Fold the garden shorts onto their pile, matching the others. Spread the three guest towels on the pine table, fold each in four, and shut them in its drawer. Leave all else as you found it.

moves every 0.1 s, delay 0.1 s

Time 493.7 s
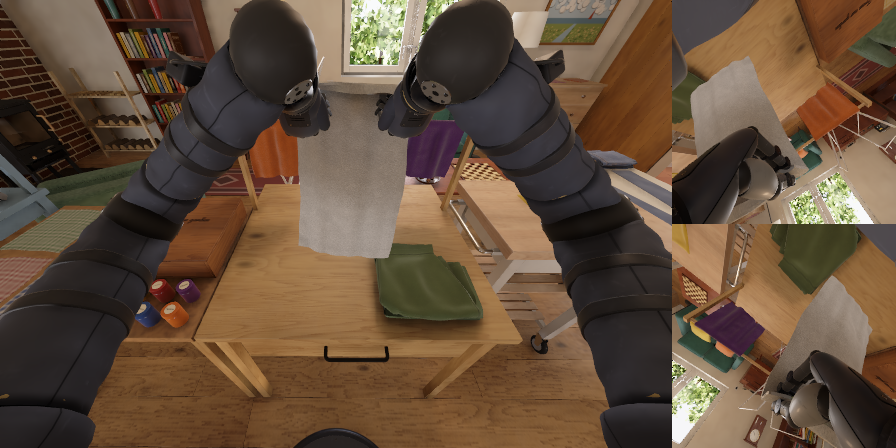C542 R534521361502483598500599517000t516537625i521549625m507548626r488547622l473549609e591551307 L486521362501483598500402483000t516460625i521448626m506452626r488451623l472450609e430554314 E500541

hold
hold
hold
hold
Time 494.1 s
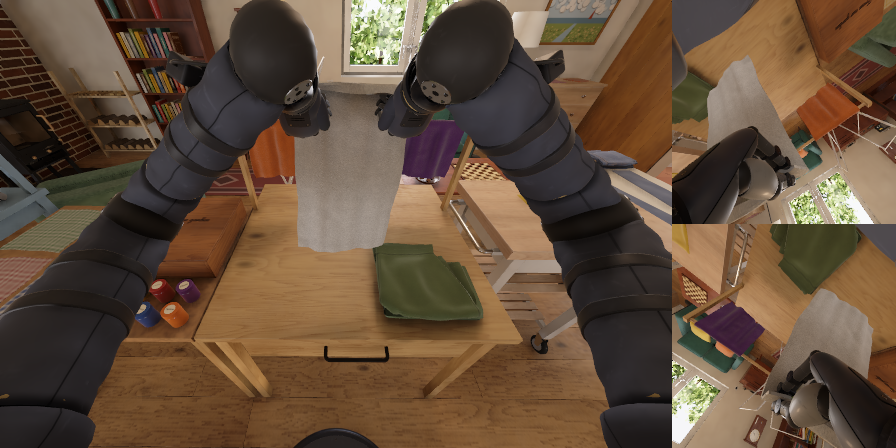C542 R534521361502483598500599517000t516537625i521549625m507548626r488547622l473549609e591551307 L486521362501483598500402483000t516460625i521448626m506452626r488451623l472450609e430554314 E500541

hold
hold
hold
hold
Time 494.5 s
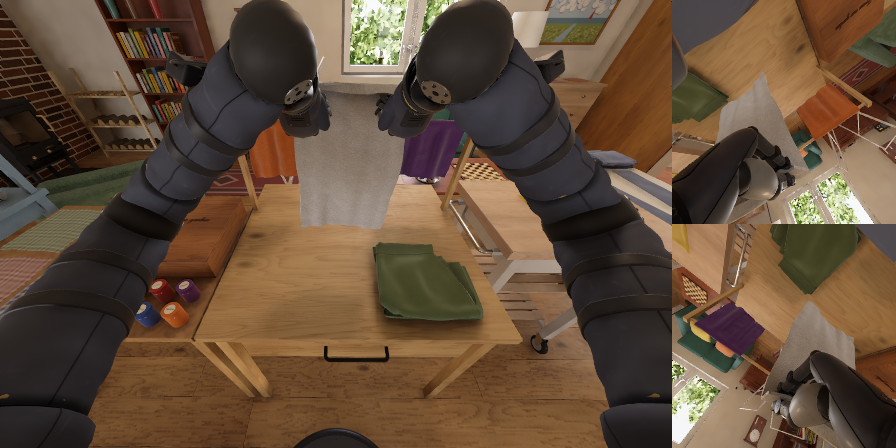C542 R534521361502483598500599517000t516537625i521549625m507548626r488547622l473549609e591551307 L486521362501483598500402483000t516460625i521448626m506452626r488451623l472450609e430554314 E500541

hold
hold
hold
hold
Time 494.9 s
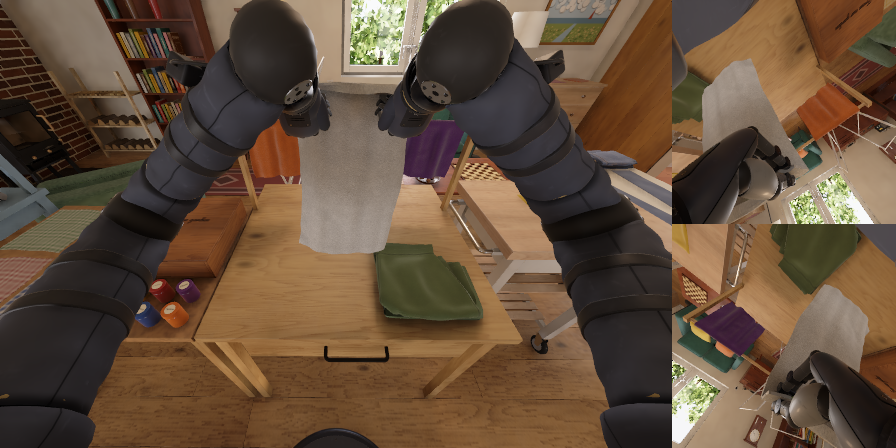C542 R534521361502483598500599517000t516537625i521549625m507548626r488547622l473549609e591551307 L486521362501483598500402483000t516460625i521448626m506452626r488451623l472450609e430554314 E500541

hold
hold
hold
hold
